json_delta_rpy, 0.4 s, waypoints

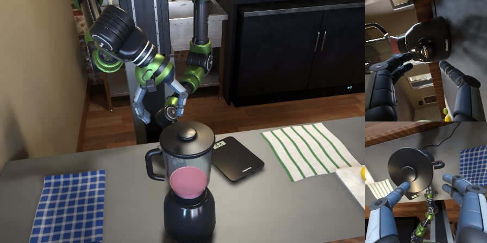R 729 -8 443, 7 9 -99, -9 -99 -10, 65, tips 0 -42 145, 12 40 146, -12 40 146. L 576 53 91, 100 0 -6, -5 31 -95, 53, tips 0 36 146, 12 -34 146, -12 -34 146. Camera 1385 -51 892, -80 11 -59, 16 99 -3

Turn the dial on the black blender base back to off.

{"right": {"position": {"x": 10.4, "y": 63.1, "z": 4.9}, "rotation": {"roll": -6.0, "pitch": 4.3, "yaw": -4.6}, "thumb": {"thumb_x": 0.0, "thumb_y": -0.2, "thumb_z": 0.0}, "index": {"index_x": 0.0, "index_y": 0.9, "index_z": 0.0}, "middle": {"middle_x": 0.0, "middle_y": 0.9, "middle_z": 0.0}}, "left": {"position": {"x": -1.2, "y": 0.4, "z": 0.4}, "rotation": {"roll": 0.0, "pitch": 0.0, "yaw": -0.1}, "thumb": {"thumb_x": 0.0, "thumb_y": 0.1, "thumb_z": -0.8}, "index": {"index_x": 0.0, "index_y": -0.3, "index_z": 0.0}, "middle": {"middle_x": 0.0, "middle_y": -0.3, "middle_z": 0.0}}}
